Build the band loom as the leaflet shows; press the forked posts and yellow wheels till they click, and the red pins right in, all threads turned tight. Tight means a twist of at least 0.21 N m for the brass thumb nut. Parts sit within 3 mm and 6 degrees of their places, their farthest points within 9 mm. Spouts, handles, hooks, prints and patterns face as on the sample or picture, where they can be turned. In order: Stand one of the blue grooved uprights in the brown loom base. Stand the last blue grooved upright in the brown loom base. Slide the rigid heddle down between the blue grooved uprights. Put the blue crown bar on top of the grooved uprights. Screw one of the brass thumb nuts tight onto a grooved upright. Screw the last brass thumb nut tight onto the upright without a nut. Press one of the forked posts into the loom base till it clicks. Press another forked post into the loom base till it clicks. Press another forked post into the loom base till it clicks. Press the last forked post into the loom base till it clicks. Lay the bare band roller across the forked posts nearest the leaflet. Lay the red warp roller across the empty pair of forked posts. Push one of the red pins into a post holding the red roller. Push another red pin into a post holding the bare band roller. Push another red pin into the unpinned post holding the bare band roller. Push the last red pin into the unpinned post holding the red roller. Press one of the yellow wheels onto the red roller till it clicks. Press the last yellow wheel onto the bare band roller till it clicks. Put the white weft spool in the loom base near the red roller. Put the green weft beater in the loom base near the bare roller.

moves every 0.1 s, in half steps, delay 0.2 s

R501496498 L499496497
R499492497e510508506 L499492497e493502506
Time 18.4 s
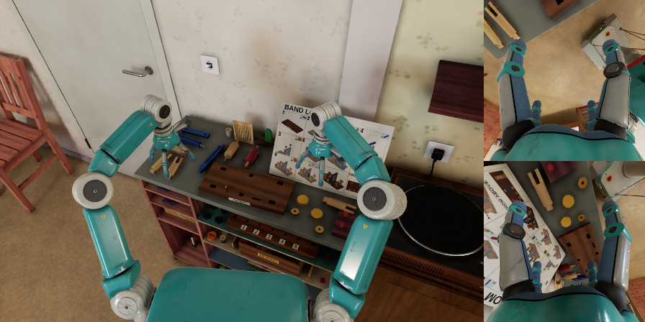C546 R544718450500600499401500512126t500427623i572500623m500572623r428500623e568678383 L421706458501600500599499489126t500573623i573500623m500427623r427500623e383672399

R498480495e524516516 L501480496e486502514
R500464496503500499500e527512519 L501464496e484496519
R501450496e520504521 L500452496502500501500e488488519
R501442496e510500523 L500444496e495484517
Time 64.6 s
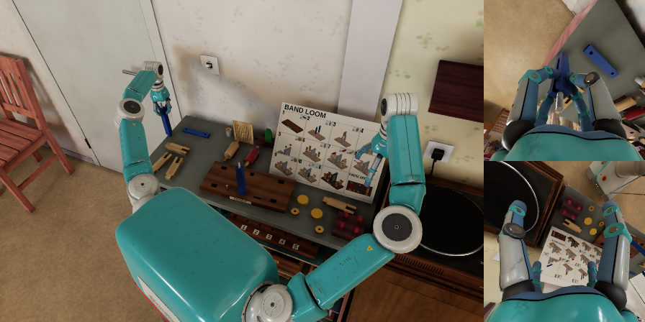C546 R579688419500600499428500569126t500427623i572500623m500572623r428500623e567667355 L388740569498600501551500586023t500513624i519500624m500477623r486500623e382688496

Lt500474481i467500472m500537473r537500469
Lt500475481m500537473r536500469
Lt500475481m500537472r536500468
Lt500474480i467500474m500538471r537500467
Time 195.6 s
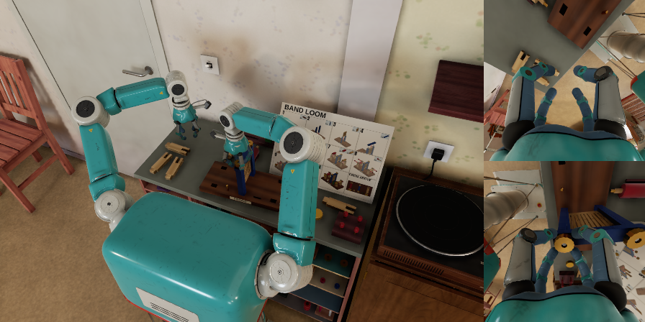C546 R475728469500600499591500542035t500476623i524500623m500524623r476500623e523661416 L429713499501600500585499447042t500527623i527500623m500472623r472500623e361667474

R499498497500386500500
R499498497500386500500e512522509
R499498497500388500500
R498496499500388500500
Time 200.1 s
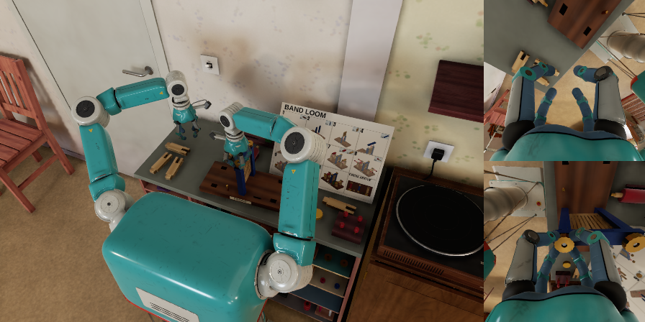C546 R475728469500600499594500535024t500481622i518500622m500518622r482500622e523661416 L429713499501600500585499447042t500527623i527500623m500472623r472500623e362667474

R499496497500546500500m499479489
R499496497501530498500m499479489
Rm498479489
R498496499500506500500m498479489
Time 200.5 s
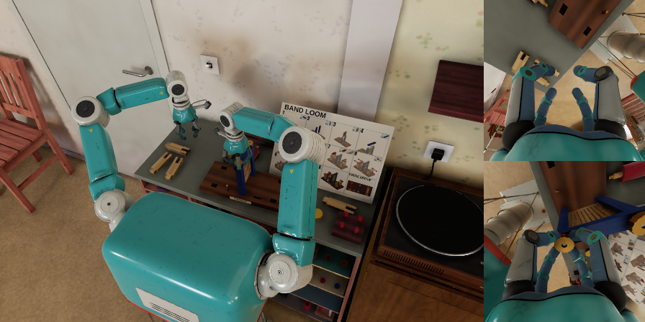C546 R475728469500600499600500506024t500481622i518500623m500518622r482500622e522659416 L429713499501600500585499447042t500527623i527500623m500472623r472500623e362667474

Rm498479489
R499496497m498479489
R499496497500502500500t500510495i483500492m499484492r517500492
R499496497500496500500t500504499i494500498m500494498r506500498
R499496497500490500500t500499500i501500500m500501500r499500500
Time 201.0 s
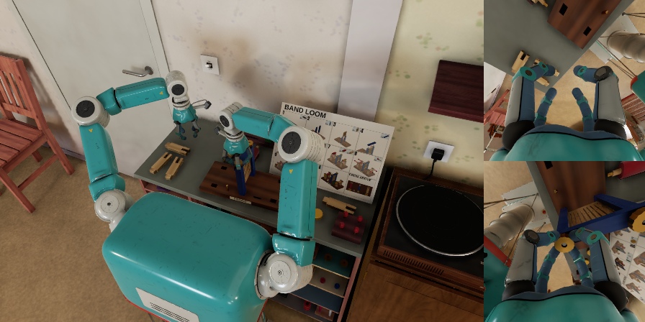C546 R475728469500600499600500504024t500481622i519500623m500518622r482500622e522659415 L429713499501600500585499447042t500527623i527500623m500472623r472500623e362667474

R499496497500492500500t500498500i502500500m500502500r498500500
Rt500497500i503500500m500503500r497500500
Rt500496500i504500500m500503500r496500500
Rt500495500i506500500m500506500r494500500
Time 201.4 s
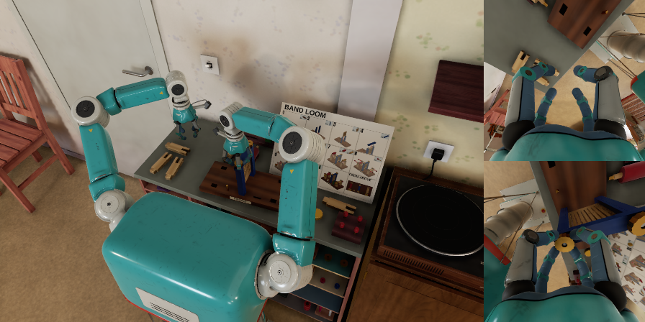C546 R475728469500600499600500510027t500480623i520500623m500520623r480500623e522659416 L429713499501600500585499447042t500527623i527500623m500472623r472500623e362667474

Rt500495500
Rr496500500
Rt500497500i503500500m500503500r497500500
R501488496502498501500t500490500i510500500m500510500r490500500e499490493
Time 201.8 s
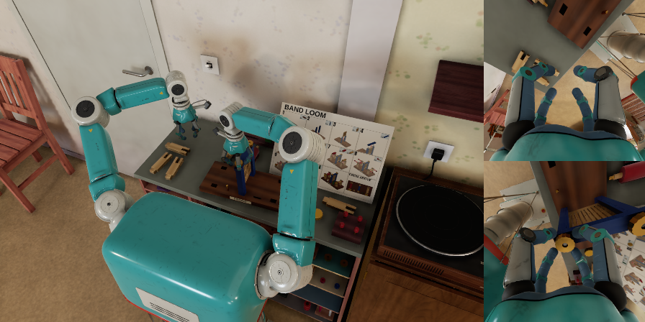C546 R475728469500600499600500510038t500475623i526500623m500526623r475500623e522659416 L429713499501600500585499447042t500527623i527500623m500472623r472500623e362667474

R507476492502496501500t500482500i518500500m500518500r482500500
R523468481500488500500t500483500i518500500m500518500r482500500
R540466471500478500500t500489500
R562468458500468500500m500506500
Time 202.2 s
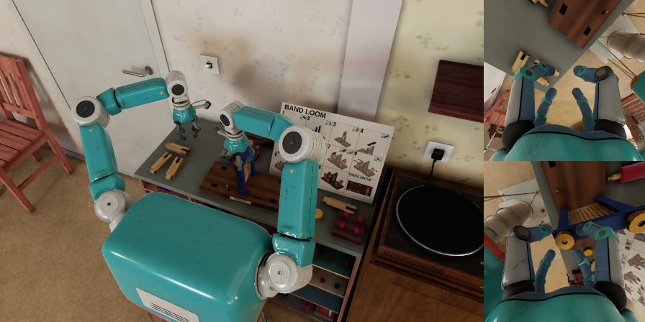C546 R476725468500600500599500511056t500465623i534500623m500534623r466500623e522658414 L429713499501600500585499447042t500527623i527500623m500472623r472500623e362667474

R582474446500460500500
R595486445500454500500e591494444
R604494449501450498500e591502439
R608504455501448498500e590516441
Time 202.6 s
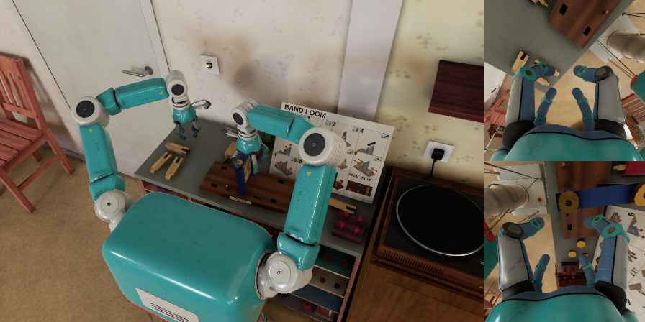C546 R489719460500600500594500533079t500454623i546500623m500546623r454500623e537654406 L429713499501600500585499447042t500527623i527500623m500472623r472500623e361667474

R610514462498450499500e585528443
R609528470498450499500e576536451
R607538480501448498500
R603548489501448498500
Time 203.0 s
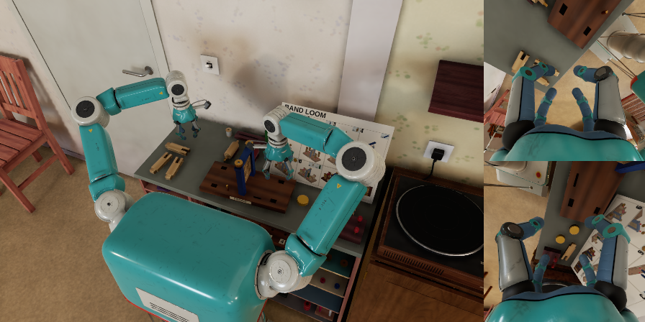C546 R512720450500600500575500566079t500454623i547500623m500546623r454500623e556657393 L429713499501600500585499447042t500527623i527500623m500472623r472500623e361667474

R599558494498450499500
R594566503500450500500
R590572508501448498500e532544485
R584578512501448498500
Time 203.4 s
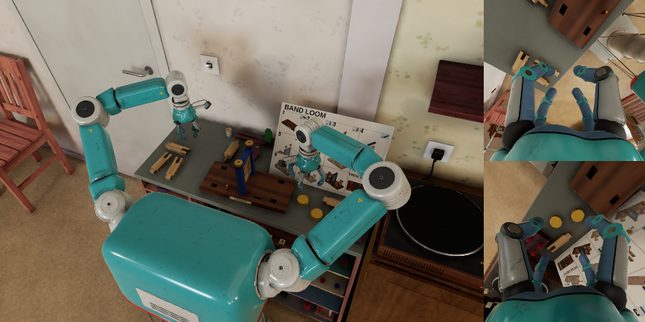C546 R535731448500600499545501589079t500454623i547500623m500546623r454500623e570668385 L429713499501600500585499447042t500527623i527500623m500472623r472500623e361667474

R578582514501450498500
R571582516501452498500
R565578515500454500500
R551566514500460500500
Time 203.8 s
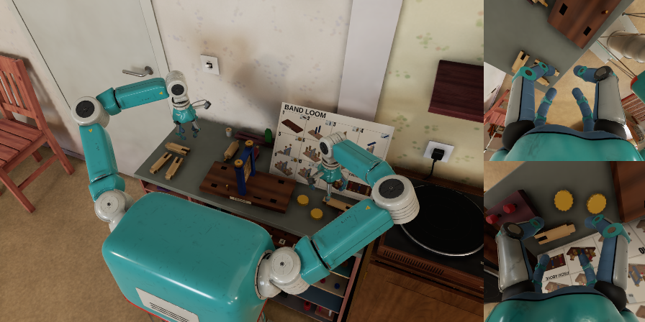C546 R554749450500600500508500600079t500454623i547500623m500546623r454500623e577679383 L429713499501600500585499447042t500527623i527500623m500472623r472500623e361667474

R539552511501470498500
R521528506503482499500
R506508502
Re496492505
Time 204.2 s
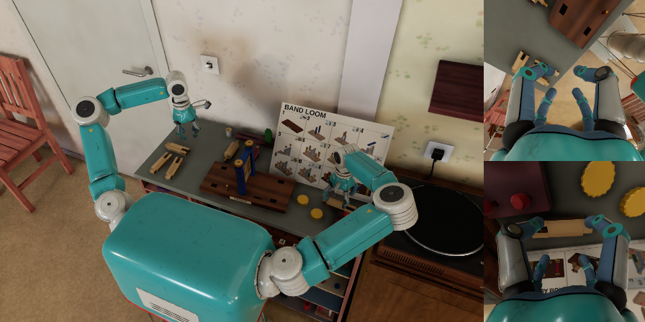C546 R566765453500600499479501598079t500454623i547500623m500546623r454500623e579688385 L429713499501600500585499447042t500527623i527500623m500472623r472500623e361667474

hold
hold
hold
hold
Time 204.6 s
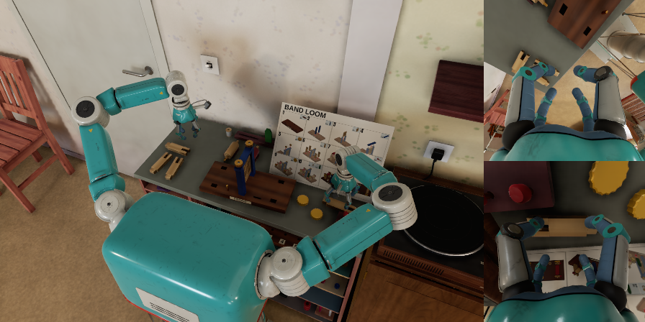C546 R567766454500600500476500597079t500454623i547500623m500546623r454500623e579688386 L429713499501600500585499447042t500527623i527500623m500472623r472500623e361667474

R500502496
R498510495
R498520495
R500524496
R500520496
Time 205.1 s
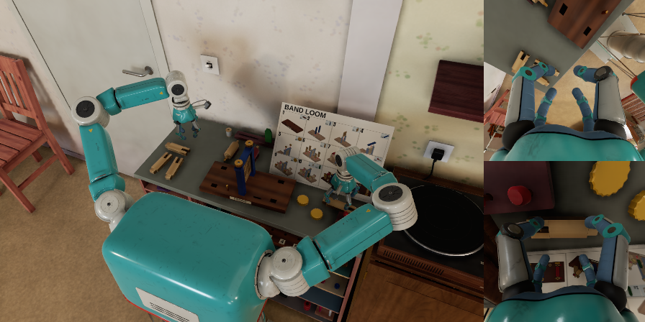C546 R567767453500600500476500597079t500454623i547500623m500546623r454500623e579689386 L429713499501600500585499447042t500527623i527500623m500472623r472500623e362667474

R500516500
R502508505
R506500511
R507496514
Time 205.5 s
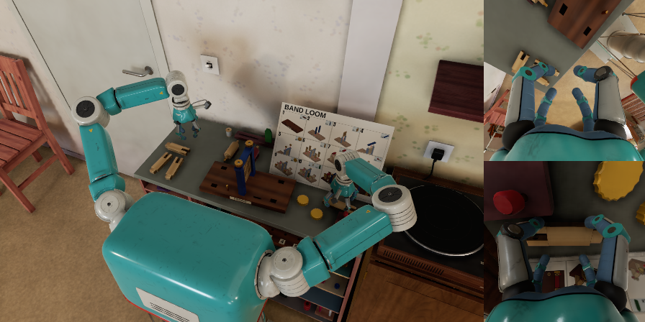C546 R567772453500600500476500597079t500454623i547500623m500546623r454500623e579691387 L429713499501600500585499447042t500527623i527500623m500472623r472500623e362667474

R508496512
R506496507
hold
hold
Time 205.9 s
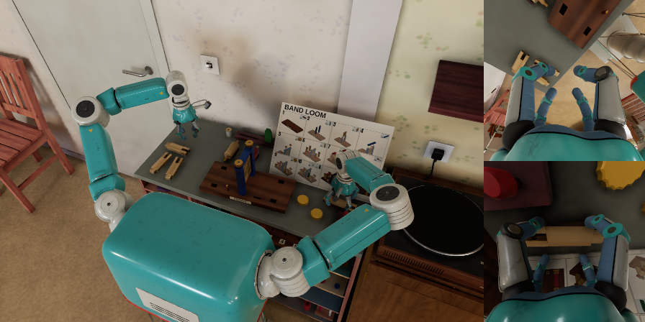C546 R568773456500600500476500597079t500454623i547500623m500546623r454500623e578692389 L429713499501600500585499447042t500527623i527500623m500472623r472500623e362667474

R501488498500506500500t500501500r501500500
R504478495500514500500t500510499i486500498m500486498r514500498
R508474490500532500500t500502500i498500500m500498500r502500500
R513474484500550500500
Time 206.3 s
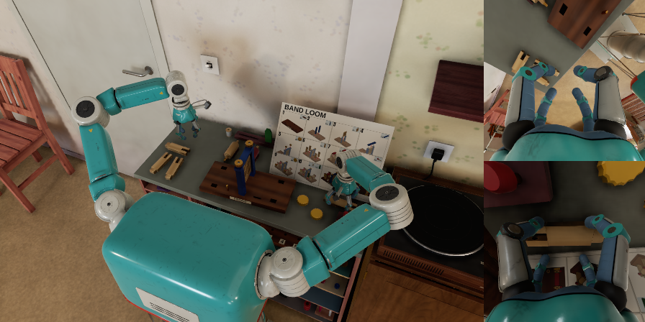C546 R569772456500600500478500597079t500454623i547500623m500546623r454500623e578692389 L429713499501600500585499447042t500527623i527500623m500472623r472500623e362667474

R518478477499568497500e504480480
R521482474499578497500m500503500e504480480
R518488477500570500500e505488483
R514492482500556500500r499500500e504492484
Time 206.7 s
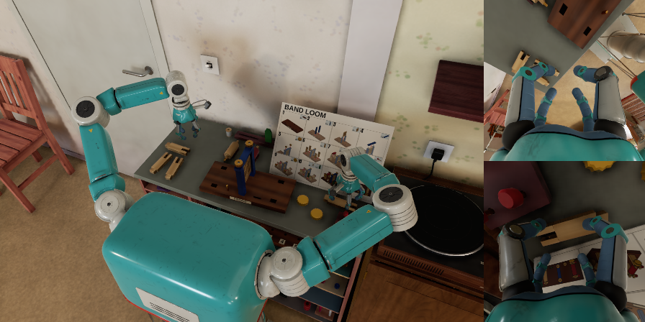C546 R572767453501600500513500599073t500456623i544500623m500543623r457500623e579689385 L429713499501600500585499447042t500527623i527500623m500472623r472500623e362667474

R508494490500532500500
hold
hold
hold
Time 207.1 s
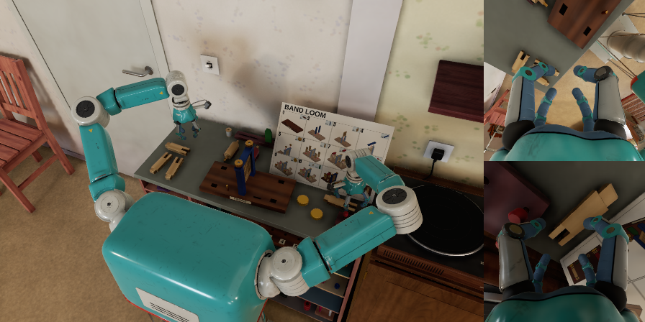C546 R575766450501600499552500585075t500456623i544500623m500544623r456500623e580687382 L429713499501600500585499447042t500527623i527500623m500472623r472500623e362667474

Rt500518500i516500500m500484500
Ri517500499
Ri523500496m500484500
Rt500505500i523500494
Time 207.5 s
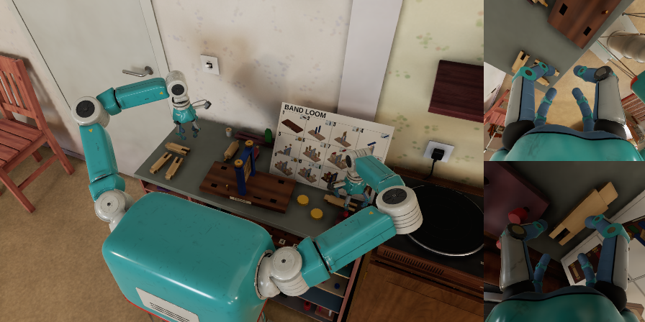C546 R575766450501600499552500585061t500464623i551500624m500539624r456500623e580687382 L429713499501600500585499447042t500527623i527500623m500472623r472500623e362667474

Ri523500492
Ri518500493
Ri514500493
Ri511500495
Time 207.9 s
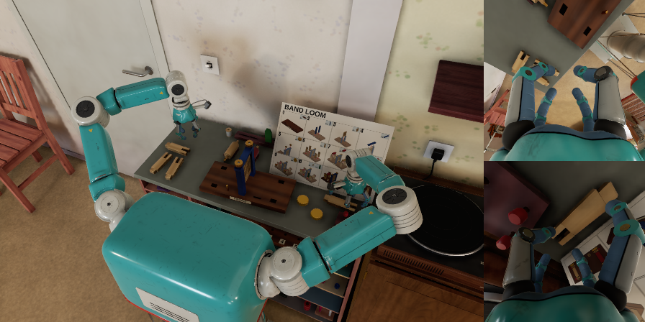C546 R575766450501600499552500585040t500473623i578500618m500527623r456500623e580687382 L429713499501600500585499447042t500527623i527500623m500472623r472500623e362667474

Ri509500496
Ri507500496
Ri508500494
hold
